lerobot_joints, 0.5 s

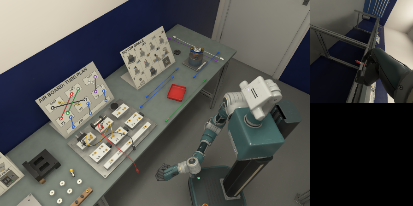R joints 2 14 -51 107 -53 -61 -6, 474 -12 750, 68 -60 -41, 66 75 -1, 17, tips 17 25 106, 17 69 107, 6 43 75, -10 40 66, -22 39 60. Torso joints 655. Base. Camera 558 528 2100, -7 -61 -79, -99 12 0
{"j1.pos": 1.5, "j2.pos": 13.6, "j3.pos": -51.1, "j4.pos": 107.4, "j5.pos": -52.8, "j6.pos": -60.6, "j7.pos": -6.2, "grip.pos": 17, "thumb_x.pos": 17.4, "thumb_y.pos": 24.6, "thumb_z.pos": 105.9, "index_x.pos": 17.0, "index_y.pos": 69.1, "index_z.pos": 107.2, "middle_x.pos": 5.9, "middle_y.pos": 43.3, "middle_z.pos": 74.6, "ring_x.pos": -10.0, "ring_y.pos": 40.4, "ring_z.pos": 65.7, "little_x.pos": -21.7, "little_y.pos": 38.7, "little_z.pos": 59.8, "t1.pos": 655.5, "forward.pos": 0.0, "left.pos": 0.0, "turn_left.pos": 0.0}

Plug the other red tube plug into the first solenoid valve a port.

{"j1.pos": 14.5, "j2.pos": 18.2, "j3.pos": -47.0, "j4.pos": 99.1, "j5.pos": -25.1, "j6.pos": -47.8, "j7.pos": -13.4, "grip.pos": 17, "thumb_x.pos": 16.7, "thumb_y.pos": 25.2, "thumb_z.pos": 106.2, "index_x.pos": 16.9, "index_y.pos": 69.2, "index_z.pos": 107.6, "middle_x.pos": 5.8, "middle_y.pos": 43.7, "middle_z.pos": 75.0, "ring_x.pos": -10.0, "ring_y.pos": 40.6, "ring_z.pos": 65.7, "little_x.pos": -21.0, "little_y.pos": 38.7, "little_z.pos": 59.1, "t1.pos": 655.5, "forward.pos": 0.0, "left.pos": 0.0, "turn_left.pos": 0.0}
